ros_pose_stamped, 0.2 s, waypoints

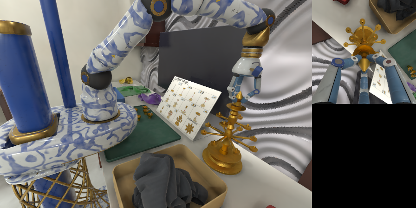R 517 -308 1081, 0 -1 -100, -28 96 -1, 16, tips 0 -15 146, 14 8 146, -15 9 146. Base. Camera -2 -592 1255, 45 80 -39, 88 -48 4
pose: {position: {x: 0.5166, y: -0.3080, z: 1.0814}, orientation: {x: 0.142, y: -0.990, z: 0.003, w: 0.000}}
gripper: {position: 0.0161}
thumb: {thumb_x: 0.0000, thumb_y: -0.0152, thumb_z: 0.1461}
index: {index_x: 0.0138, index_y: 0.0079, index_z: 0.1458}
middle: {middle_x: -0.0146, middle_y: 0.0088, middle_z: 0.1457}
base: {forward: 0.0000, left: 0.0000, turn_left: 0.000}

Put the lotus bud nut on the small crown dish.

pose: {position: {x: 0.5158, y: -0.3087, z: 1.0804}, orientation: {x: -0.084, y: -0.996, z: 0.003, w: 0.001}}
gripper: {position: 0.0014}
thumb: {thumb_x: -0.0010, thumb_y: -0.0043, thumb_z: 0.1411}
index: {index_x: -0.0005, index_y: -0.0009, index_z: 0.1378}
middle: {middle_x: 0.0011, middle_y: -0.0007, middle_z: 0.1368}
